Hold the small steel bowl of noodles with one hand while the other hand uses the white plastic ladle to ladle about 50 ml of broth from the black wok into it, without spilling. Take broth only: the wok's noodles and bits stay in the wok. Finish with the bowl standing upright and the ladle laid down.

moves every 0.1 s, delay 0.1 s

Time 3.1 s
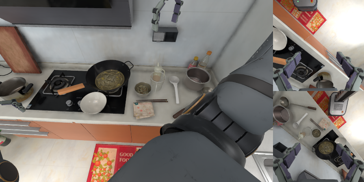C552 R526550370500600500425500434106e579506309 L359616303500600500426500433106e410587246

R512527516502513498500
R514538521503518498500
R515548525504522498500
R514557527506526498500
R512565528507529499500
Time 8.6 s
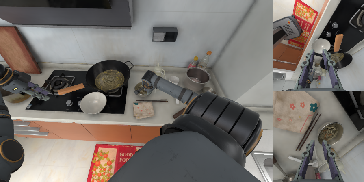C552 R517662377505593536446473580026e576603304 L386613333526595518459494591026e416575256

L516495509509523501500
L516495509509523501500
L516495509509523501500
L516495508509523501500
L516496508510523501500
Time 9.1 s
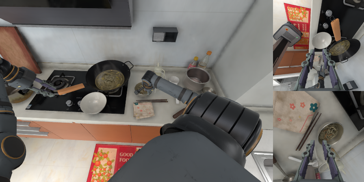C552 R517662377505593536446473580026e576603304 L392611338531593520489483598026e417573258

L514495507509521501500
L512496505508517501500
L508497503505511500500
L505498500503506500500
hold
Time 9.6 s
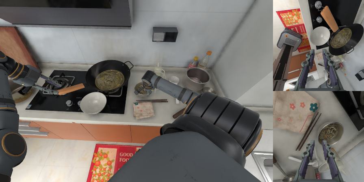C552 R517662377505593536446473580026e576603304 L396610341535591521513473595026e418571259

hold
hold
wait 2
L501499496
R501497498 L501498495
hold
